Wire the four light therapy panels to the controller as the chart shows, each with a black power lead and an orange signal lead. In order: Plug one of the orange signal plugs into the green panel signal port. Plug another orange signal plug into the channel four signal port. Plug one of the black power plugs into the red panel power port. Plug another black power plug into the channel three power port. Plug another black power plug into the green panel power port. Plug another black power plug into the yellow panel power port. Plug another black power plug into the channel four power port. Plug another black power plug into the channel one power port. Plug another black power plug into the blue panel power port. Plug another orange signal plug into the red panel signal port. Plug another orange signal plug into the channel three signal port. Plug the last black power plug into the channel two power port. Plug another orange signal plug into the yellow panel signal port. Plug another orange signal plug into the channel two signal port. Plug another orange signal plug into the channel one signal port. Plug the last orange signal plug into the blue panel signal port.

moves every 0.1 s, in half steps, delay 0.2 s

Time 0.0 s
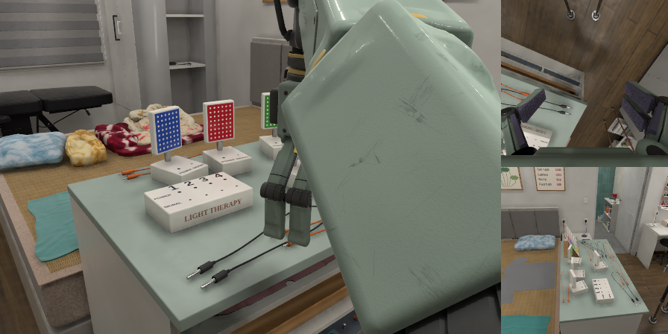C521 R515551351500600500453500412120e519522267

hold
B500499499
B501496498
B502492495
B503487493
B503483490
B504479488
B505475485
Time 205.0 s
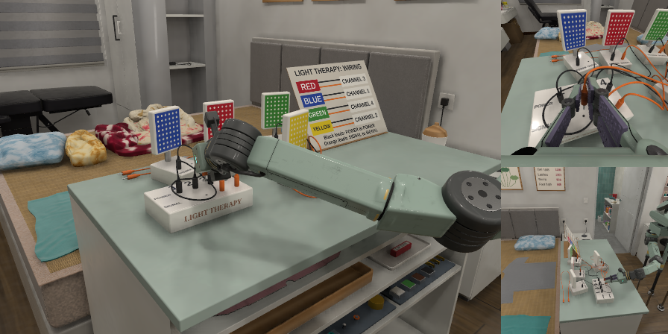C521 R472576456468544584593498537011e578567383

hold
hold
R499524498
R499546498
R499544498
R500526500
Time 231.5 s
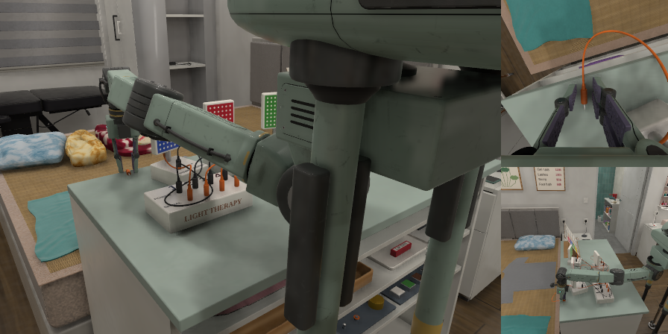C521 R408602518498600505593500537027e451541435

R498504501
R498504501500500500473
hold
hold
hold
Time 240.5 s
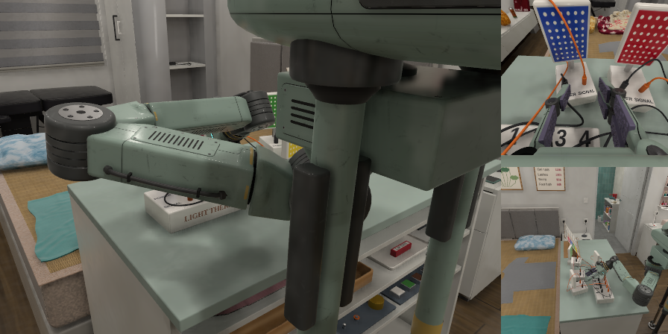C521 R468578493448556564577499564048e436543390

R521432461466502475500
R514420464469502476500
R500406472472502479500
R483398479476502482500
R464398486482500488500
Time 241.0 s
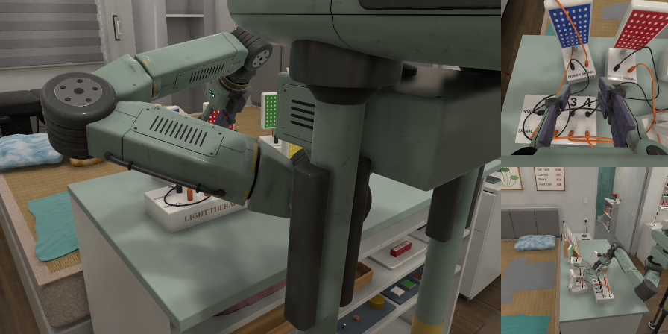C521 R473560483463581546577499563048e438533388

R454410488489500494500e509474496
R463434478494500496500
R481464469
R493484477
hold
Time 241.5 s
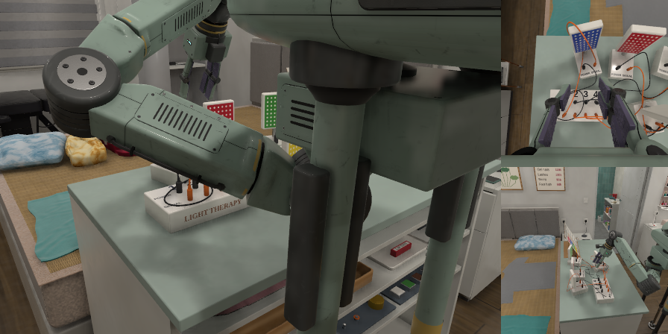C521 R465538477472589536578500562048e441525387

hold
hold
hold
hold
hold
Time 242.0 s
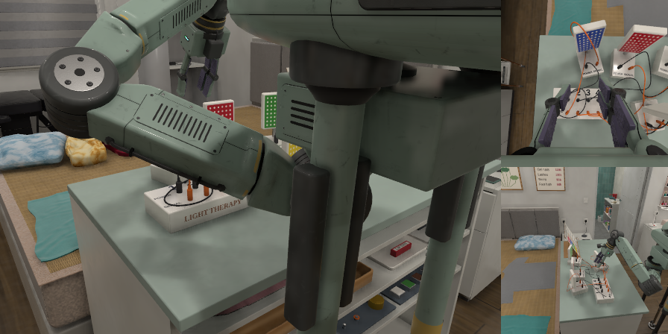C521 R465537475471589536578500563048e441525385

hold
hold
hold
hold
hold
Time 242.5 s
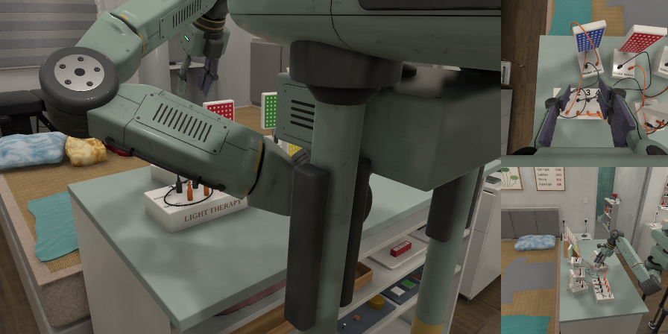C521 R465537475471589536578500563048e441524385

done
